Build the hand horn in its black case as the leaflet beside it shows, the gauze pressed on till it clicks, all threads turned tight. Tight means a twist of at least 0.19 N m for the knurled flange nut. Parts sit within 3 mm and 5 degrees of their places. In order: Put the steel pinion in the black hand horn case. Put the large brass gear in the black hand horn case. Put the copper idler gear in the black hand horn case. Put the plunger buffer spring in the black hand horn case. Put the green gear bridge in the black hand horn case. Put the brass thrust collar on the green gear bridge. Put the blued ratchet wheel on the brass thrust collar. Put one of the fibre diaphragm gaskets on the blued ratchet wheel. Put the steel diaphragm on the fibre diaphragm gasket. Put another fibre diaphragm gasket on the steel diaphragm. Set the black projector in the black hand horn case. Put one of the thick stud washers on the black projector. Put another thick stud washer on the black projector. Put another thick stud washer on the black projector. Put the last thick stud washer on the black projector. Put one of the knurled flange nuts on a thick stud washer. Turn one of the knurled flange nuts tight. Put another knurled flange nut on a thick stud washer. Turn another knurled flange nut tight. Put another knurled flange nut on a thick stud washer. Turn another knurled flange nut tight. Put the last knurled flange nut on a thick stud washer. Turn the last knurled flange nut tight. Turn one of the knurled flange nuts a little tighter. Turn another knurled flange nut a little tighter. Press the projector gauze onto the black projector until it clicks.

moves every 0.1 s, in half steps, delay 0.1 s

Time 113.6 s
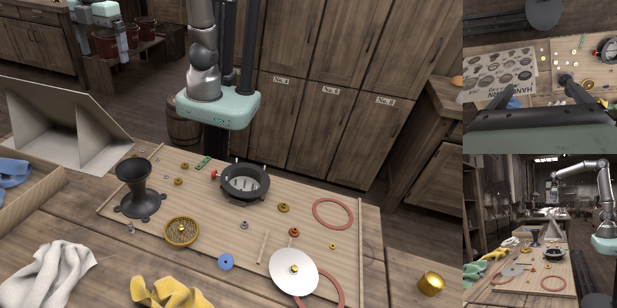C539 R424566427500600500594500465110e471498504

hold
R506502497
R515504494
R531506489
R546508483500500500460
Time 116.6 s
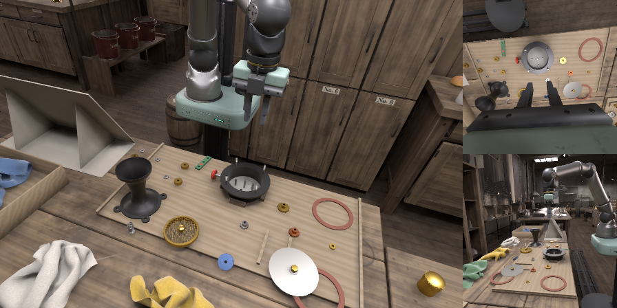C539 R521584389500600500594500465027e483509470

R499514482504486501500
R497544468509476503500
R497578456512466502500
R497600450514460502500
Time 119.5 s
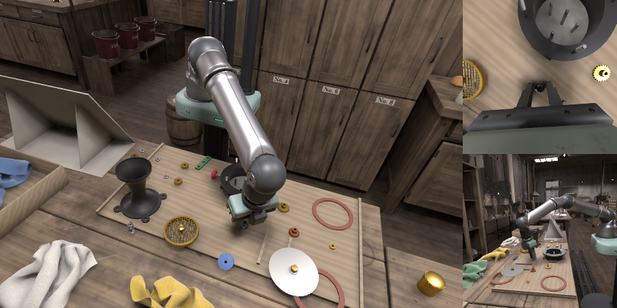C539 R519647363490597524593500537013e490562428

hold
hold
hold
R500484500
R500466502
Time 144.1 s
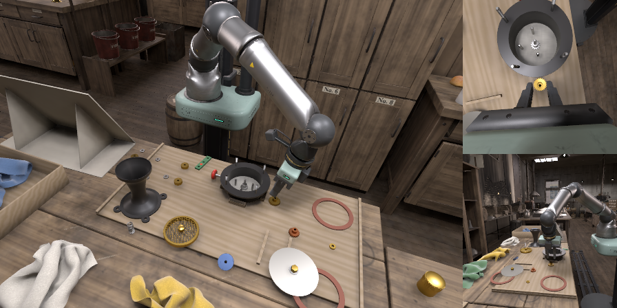C539 R541639386477596513546500589028e499543438

hold
hold
hold
R500506500
R500514498
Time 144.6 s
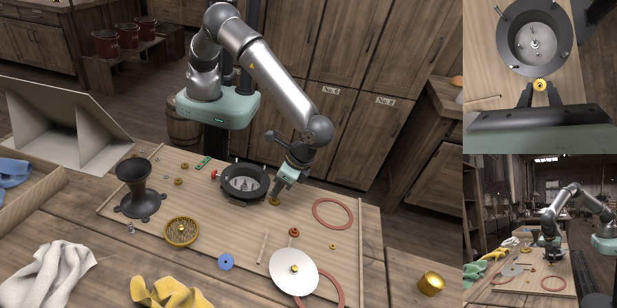C539 R541640386477597512546500589028e499544438

R500526498
R500532498
R500526498
R500518500
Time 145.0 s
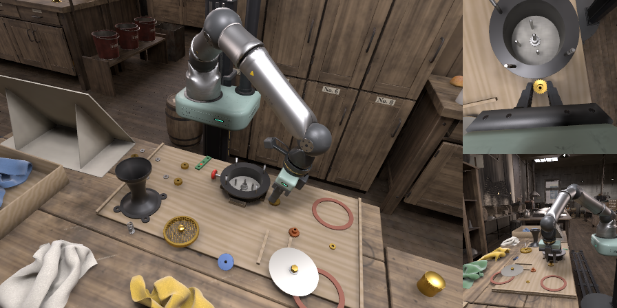C539 R541645385477597512546500589028e499546436

hold
R500502500
R500500498500500500472
hold
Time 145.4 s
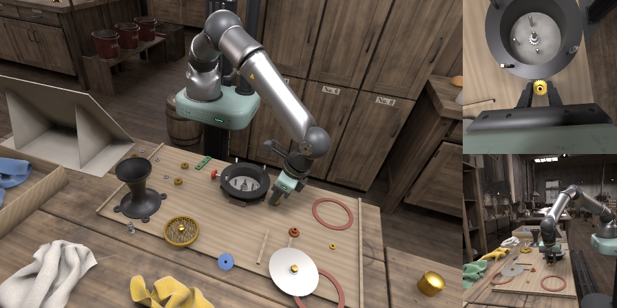C539 R541647385477597512546500589028e500547436

hold
hold
hold
hold
R500480500
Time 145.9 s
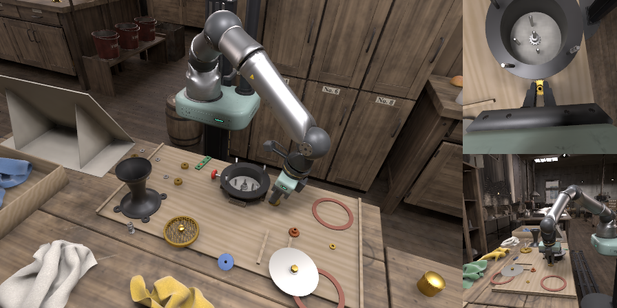C539 R541647385477597512546500589012e500548436

R498458502
R494432503
R488418504500498500500
R466432515500496500500e465450525
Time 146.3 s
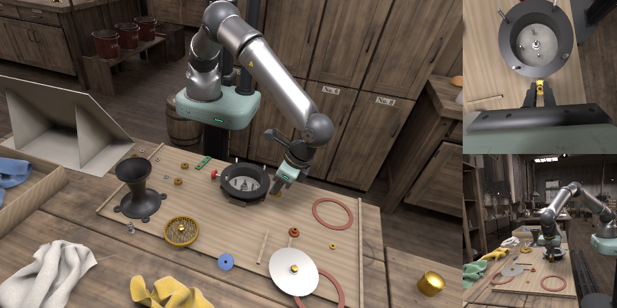C539 R540636386477597512546500589012e498543438

R442460529500494500500e450448528
R417492539500492500500
R406516545500490500500
R411530542502492500500
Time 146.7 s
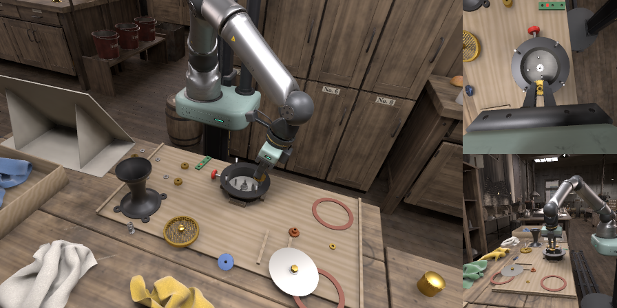C539 R526629393477597510541500591012e488531445

R430534533502494502500
R459530520500496502500
R483524509
R494512501
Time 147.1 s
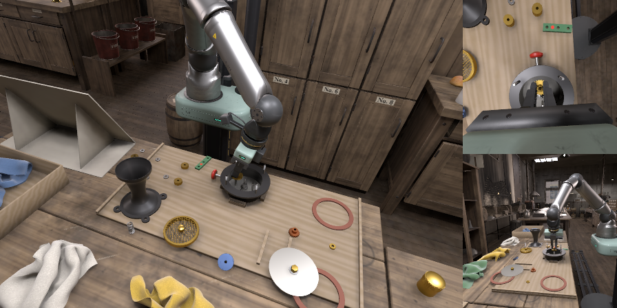C539 R513636399476597510537500593012e480526449

R500504500
hold
R500500500
hold
hold
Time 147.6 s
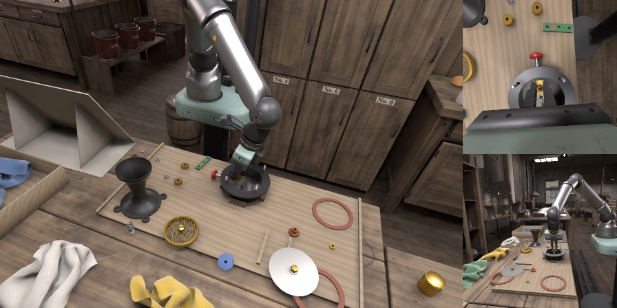C539 R513637399476597510537500593012e480526449

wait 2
R500502498
R500506498
R500508500
R500510500
R500510500
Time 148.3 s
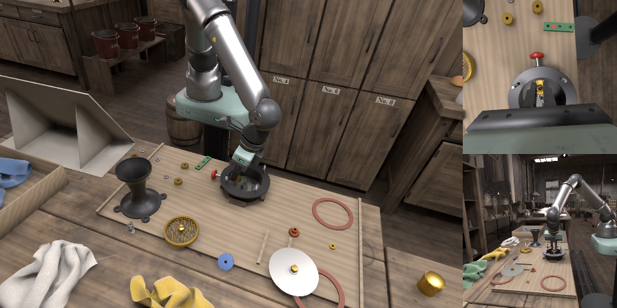C539 R513638399476597510537500593012e480527448

R500510500
R500510500
R500510500
R500508500
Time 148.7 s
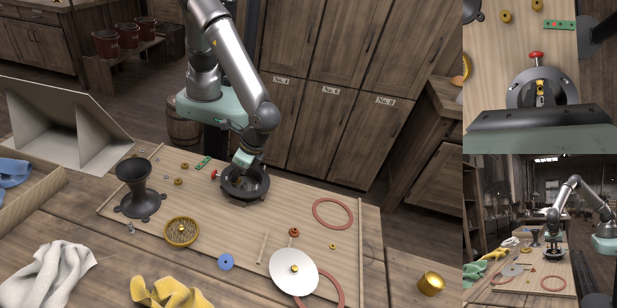C539 R513641399476597510537500593012e481528447

R500508500
R500510500
R500510500
R500510500
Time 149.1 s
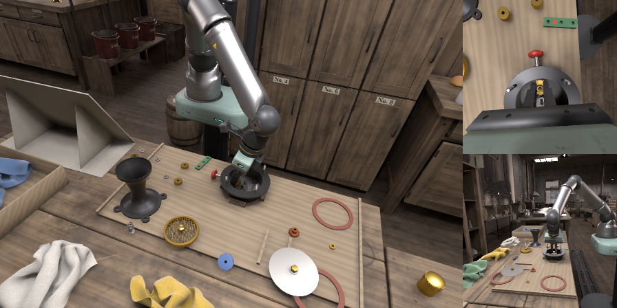C539 R513643399476597510537500593012e481529446

R500510500
R500508500
R500506500
hold
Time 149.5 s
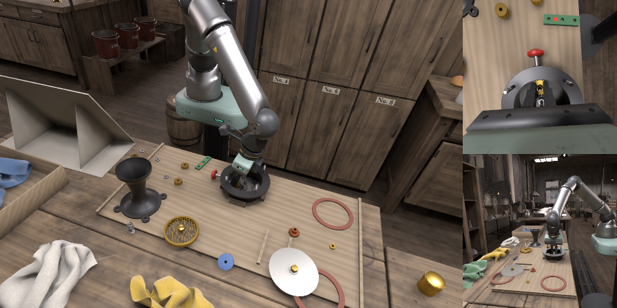C539 R513645399476597510537500593012e481530445

hold
R500500500
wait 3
R500500500500500500510
R500500500500500500506
hold
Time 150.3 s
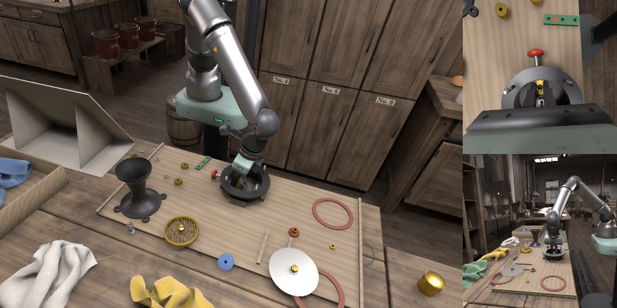C539 R513645399476597510537500593022e481530445

hold
R500496500
R500486500
R500466500
